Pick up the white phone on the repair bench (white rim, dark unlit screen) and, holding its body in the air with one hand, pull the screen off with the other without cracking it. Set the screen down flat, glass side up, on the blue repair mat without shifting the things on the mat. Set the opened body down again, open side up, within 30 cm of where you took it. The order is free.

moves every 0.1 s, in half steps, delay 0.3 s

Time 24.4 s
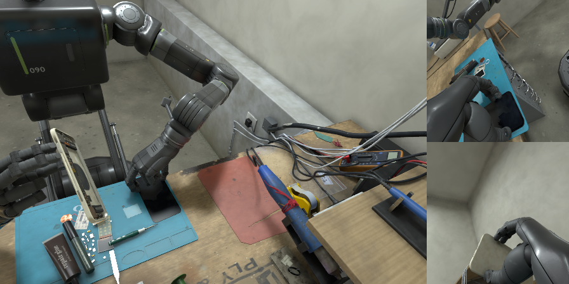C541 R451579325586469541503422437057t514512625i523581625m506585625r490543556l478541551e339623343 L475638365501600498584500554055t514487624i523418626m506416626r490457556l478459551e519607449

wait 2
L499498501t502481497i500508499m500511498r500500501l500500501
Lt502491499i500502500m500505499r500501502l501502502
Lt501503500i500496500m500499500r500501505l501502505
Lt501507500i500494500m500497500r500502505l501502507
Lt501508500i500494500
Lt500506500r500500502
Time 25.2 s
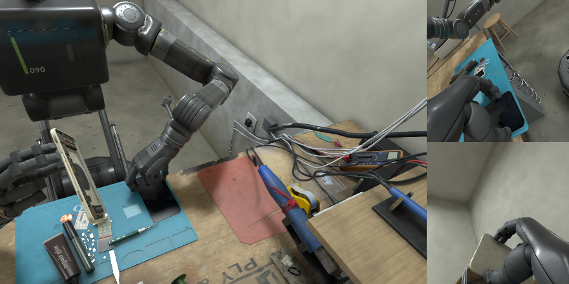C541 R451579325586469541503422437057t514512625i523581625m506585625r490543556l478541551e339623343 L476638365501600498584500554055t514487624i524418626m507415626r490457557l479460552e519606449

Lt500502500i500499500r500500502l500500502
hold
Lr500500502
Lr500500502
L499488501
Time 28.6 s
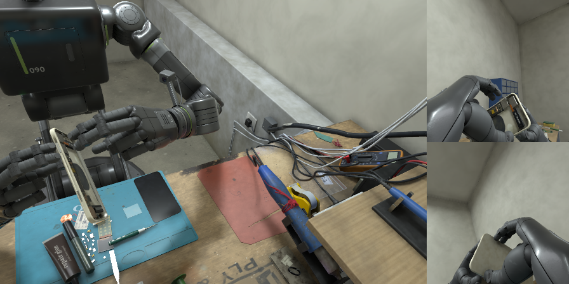C541 R451579325586469541503422437057t514512625i523581625m506585625r490543556l478541551e339623343 L461576330416532457498579561067t515494624i524412626m506413626r490460566l479461560e507618432

hold
hold
L500498503
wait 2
L499498501
hold
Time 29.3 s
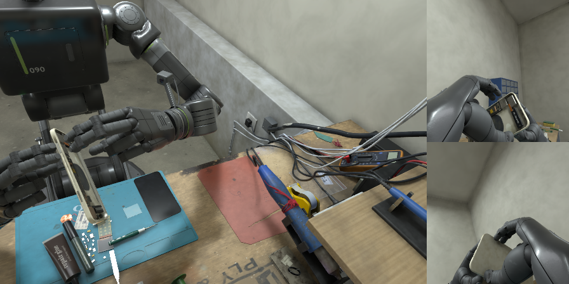C541 R451579325586469541503422437057t514512625i523581625m506585625r490543556l478541551e339623343 L461576330416532456498579561067t515494624i524412626m506413626r490460566l479461560e507618431

hold
L491498497
L484500496
L483500495
L486500498
L489500498
L491500497
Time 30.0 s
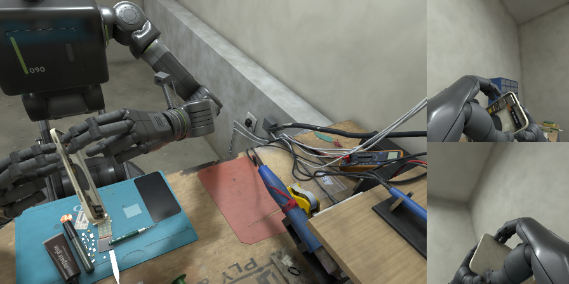C541 R451579325586469541503422437057t514512625i523581625m506585625r490543556l478541551e339623343 L459577329416532456498579561067t515494624i524412626m506413626r490460566l479461560e506618431

hold
Lt500499500i500501500
L496500502
hold
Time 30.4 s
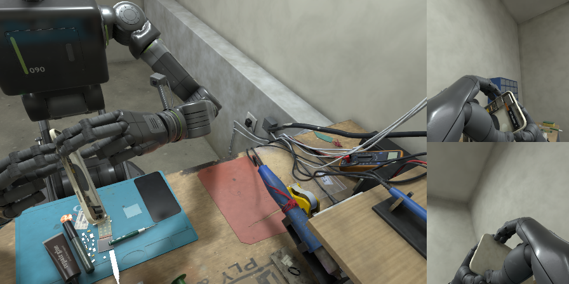C541 R451579325586469541503422437057t514512625i523581625m506585625r490543556l478541551e339623343 L458577328416532456498579561067t515495624i524412626m506413626r490460566l479461560e506619430

hold
Lt500495500i500499500
hold
Lt500495500
Lt500495500
Lt500495500
Lt500495500
Lt500495500
hold
Lt501494500i500503500m500503499
Lt501493500m500504499r500500499l500500499
Li500503500r500500498l500499498
L496498502500502500500t501492499i500503500m500504500
Lt501491499i500504500r500499498l500499498
Lt501490499m500504500r499499498
Lt501489499i499505500m500505500l500500498
Lt501488499r500500498
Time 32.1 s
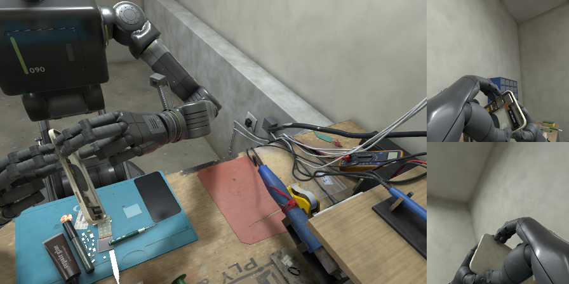C541 R451579325586469541503422437057t513512625i523581625m506585625r490543556l478541551e338623343 L458577328416532457499579561060t515488624i524412625m507414625r491460564l479460558e505619430

Lt501486499i499505500m500506500
hold
Lt501484498i500505500m499508499l501500499
hold
Lt501482498i500505500m500509499r500499499
hold
Lt501480497i500506500m500510499r500499499l500499499
Lt502479496i500507500m499511498r499500499
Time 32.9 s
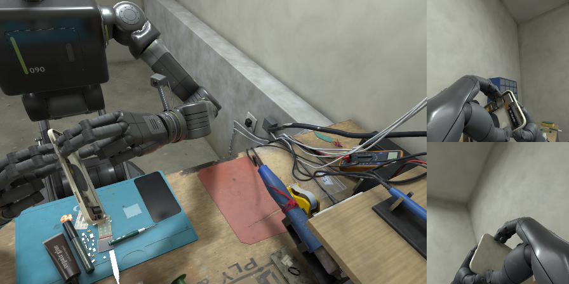C541 R451579324586469541502423437057t513512625i523581625m506585625r490543556l478541551e338623343 L458577328416532457498579561057t515487625i523416625m507413625r490458561l479460555e505619430

Lt502477496
hold
Lt502475495i500509500m499513498r500500499l500500499
hold
Lt502473495i500510500m500514498r500499498
Rt504537490i499481497m500481495 Lt502472494
Rt503519498i500494500m500492499r500498504l500499501 L499496501t502471493i499511499m499515497
Rt502496501i500508501m500505500r500497508l501498506 L500496503t502469493l500500499
Rt502487500i500513500m500509500r500498506l501498507
R496500502t501484499i500514499m500510499 L506496505t503468492i500513499m500517497r500500499
R487502496t501485498i500510498m500506499r500500502l500500503 L517496514500500497500t503466492i500514499l501499499
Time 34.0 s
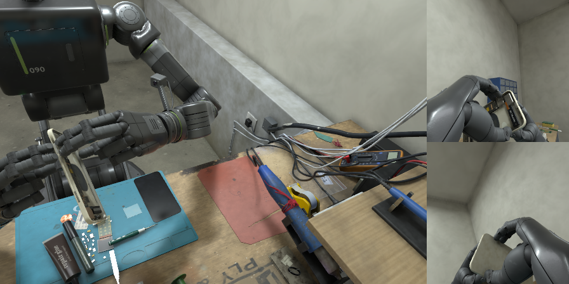C541 R451579324586468541502423437057t513512625i524582625m507585625r490542557l478541551e339623343 L458577328415531457498579561057t515487625i523416626m507413625r490458558l478459553e505619430

R476506491t500494499i500502500m500502500r500500502l500500502 L535498530503500491500t504465491m500518496
R470508488t500501500i500499500r500500502 L552506546505504483500
R466510487r500500502 L561514558509506473500t504464490i499515498m499519496r500499499
R464510486m500499500 L564524560512508467500e543460551
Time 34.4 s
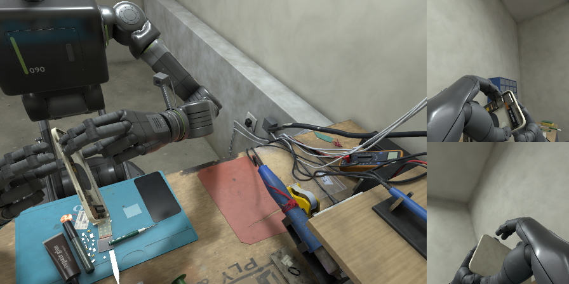C541 R449580324586469541503422437084t515497624i523597625m506595625r490540564l479539559e336622343 L460577330416533457500579561057t514486625i524416626m507413626r490458557l478459552e507618433

R466510484i500499500 L558530560512508464500e540456548
R466510484 L554532556512508464500
R468508487 L548532554513508463500
R471508490 L545534551513508463500
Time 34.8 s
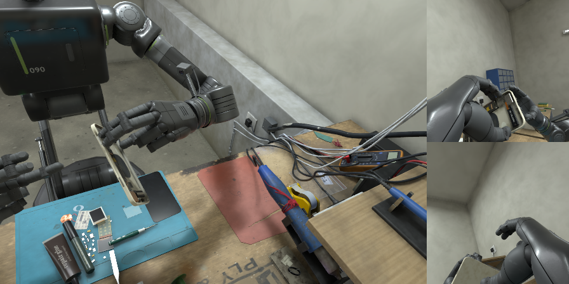C541 R443582321586469541503422437081t515499624i523595625m506595625r490540566l479539560e332621343 L472581340421549462515574566057t514486625i524416626m507413626r490457556l479458551e514613440

R481504493 L543534548513510463500
L540534545513510463500
L540536543513508463500
L540540543512508461500
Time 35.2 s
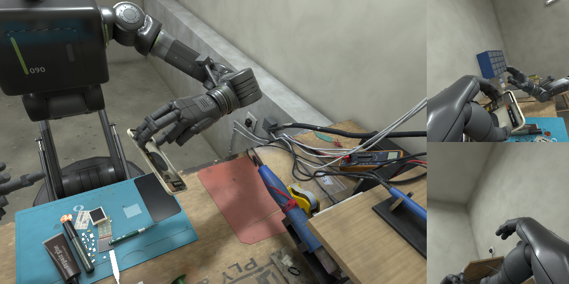C541 R437584318586469541503422437080t515499624i523594625m506594625r490540566l479539560e327620343 L483589352435571472536561570057t513486625i524416626m507413626r490457556l479458551e519605449

L540542543510508463500
L540546543512508464500
L539550540513508463500
L541556538513508463500e506482522
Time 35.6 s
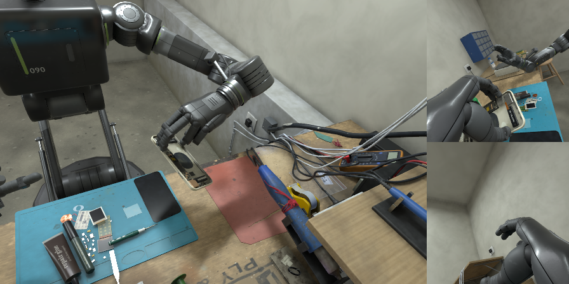C541 R436584318586469541503422437080t515499624i523594625m506594625r490540566l479539560e326620343 L493598361455588483555542572057t513486625i524416626m507413626r490457556l479458551e522600454

L544564535512508464500e505486521
L548570531510508466500e502494518
L550572525510508471500
L549568518507504481500
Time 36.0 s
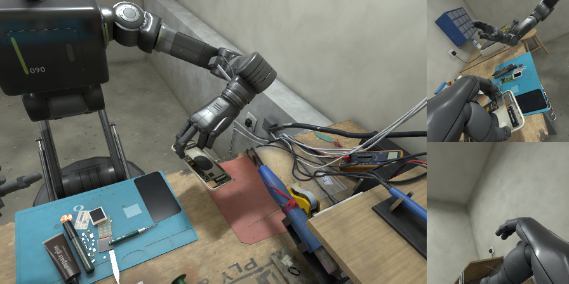C541 R436584318586469541503422437080t515499624i523594625m506594625r490540566l479539560e326620343 L504612371482598494568517571057t513486625i524416626m507413626r490457556l479458551e524595461

L547560511503502491500
L547550506
L542538502
L531526502
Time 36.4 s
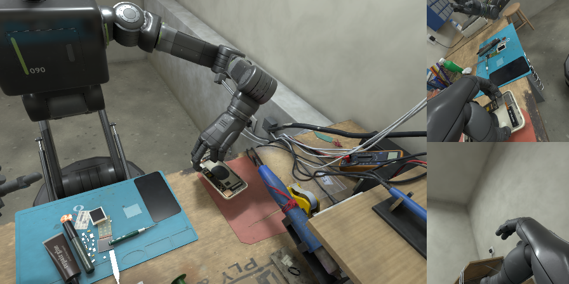C541 R436584318586469541503422437080t515499624i523594625m506594625r490540566l479539560e326620343 L514625375498600500573501569057t513486625i524416626m507413626r490457556l479458551e523596463

L518512501
hold
hold
hold
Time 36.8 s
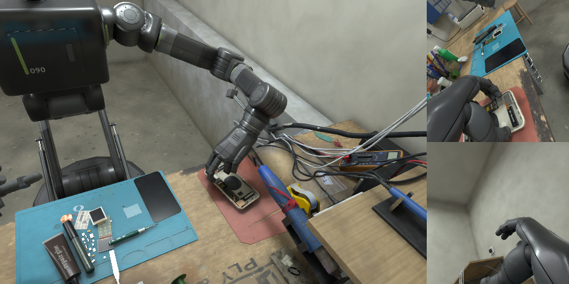C541 R437584318586469541503422437080t515499624i523594625m506594625r490540566l479539560e326620343 L523635376499600500573500568057t513486625i524416626m507413626r490457556l479458551e523598463

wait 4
L497494500
hold
hold
hold
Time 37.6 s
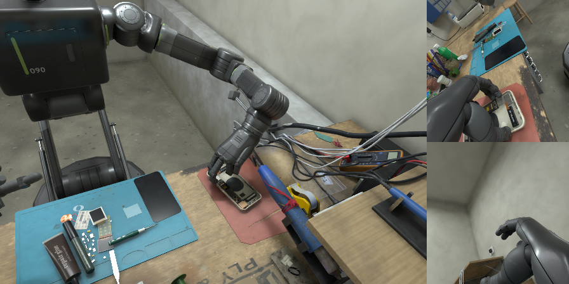C541 R436584318586469541503422437080t515499624i523594625m506594625r490540566l479539560e326620343 L524635376499600500573500568057t513486625i524416626m507413626r490457556l479458551e523599462

L497498500
L497502500
L499506501
L500506503
L499504501
L499502501
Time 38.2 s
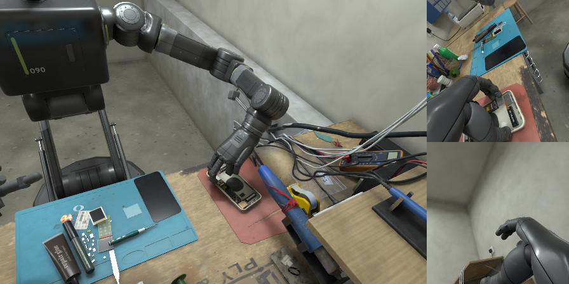C541 R436584318586469541503422437080t515499624i523594625m506594625r490540566l479539560e326620343 L524635376499600500573500568057t513486625i524416626m507413626r490457556l479458551e523599462

L499502501
L499502501
L497504500
L497504500
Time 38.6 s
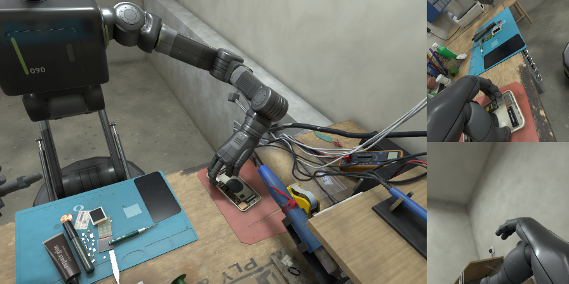C541 R436584318586469541503422437080t515499624i523594625m506594625r490540566l479539560e326620343 L524637376499600500573500568057t513486625i524416626m507413626r490457556l479458551e523599462

L499498501
hold
hold
hold
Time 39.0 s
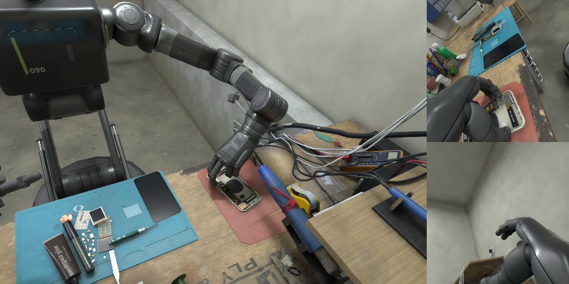C541 R436584318586469541503422437080t515499624i523594625m506594625r490540566l479539560e326620343 L524637376499600499573501568057t513486625i524416626m507413626r490457556l479458551e522599463

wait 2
Lt504467491i499514499m499518496
Lt503481497i499506500m499511498r500502502l501501502
Lt502502500i500496500m499500499r500504505l500502504
Lt502513500i500492500m499495500r500502508l500502505
Lt502515500i500491500m499495500
Lt501515499i500492499m500495500
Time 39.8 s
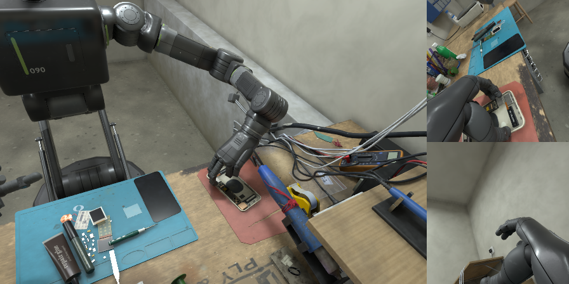C541 R436584318586469541503422437080t515499624i523594625m506594625r490540566l479539560e326620343 L524637376499600500573501568057t513486625i524416626m507413626r490457557l479458552e522599463

L497496500t500506500i500498500r500500502l500500502
Lt499500500
Lt500497500
Li500501500m500501500r500500501l501500501
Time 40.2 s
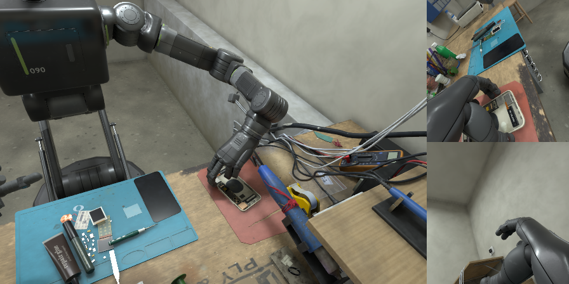C541 R436584318586469541503422437080t515499624i523594625m506594625r490540566l479539560e326620343 L524638376499600500573500568077t515499624i524407626m506408625r490460564l478460557e522599463

Ll501500501
hold
L499492501l500500501
L494480503
L488464510
L472446523
L460432534
